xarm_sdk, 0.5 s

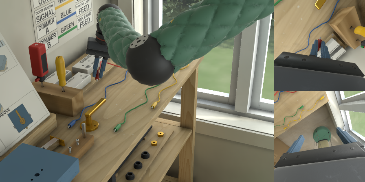R 638 -68 340, 0 0 -100, 0 -100 0, 110. L 801 391 97, 14 21 -97, 67 70 25, 11. Camera -252 1356 795, 59 -65 -48, -75 -66 -2
right.set_servo_cartesian([638.1, -67.8, 340.3, 179.9, 0.2, -0.1])
right.set_gripper_position(850)
left.set_servo_cartesian([801.2, 390.9, 96.8, 165.7, -2.3, 136.5])
left.set_gripper_position(86)

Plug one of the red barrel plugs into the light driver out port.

right.set_servo_cartesian([637.4, -67.5, 340.8, 180.0, 0.0, -0.1])
left.set_servo_cartesian([885.9, 392.3, 104.8, 164.9, 25.7, 153.4])
left.set_gripper_position(2)
